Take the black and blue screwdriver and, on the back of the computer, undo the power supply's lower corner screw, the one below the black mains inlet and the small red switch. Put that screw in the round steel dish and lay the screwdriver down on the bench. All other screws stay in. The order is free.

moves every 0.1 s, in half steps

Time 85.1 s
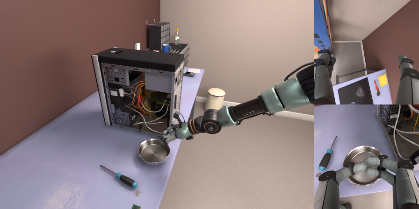C532 R508624386427561530543506590000t500491629i512507630m488505630e604537339 L394486111439573470424457549126t500575645i512426647m488426647e495478098

R489502496496502490500
R493500504501504492500
R490498504499504493500
R487500501498502491500
R484504500497502487500
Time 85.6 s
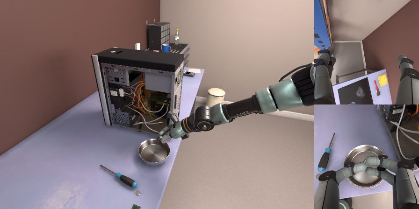C532 R504625386433568530545504589000t500491629i512507630m488505630e601539339 L394486111439573470424457549126t500575645i512426647m488426647e495478098

R476506503495506483500
R471512504493508477500
R474518501492510475500
R479522500490508477500
R482522497490508479500
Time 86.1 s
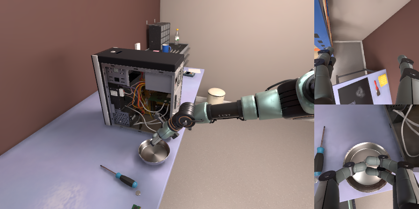C532 R498630386450582529551501586000t500491629i512507630m488505630e591549337 L394486111439573470424457549126t500575645i512426647m488426647e495478098

R489518496492506485500
R496510495495504491500
R500504497
R502500499
hold
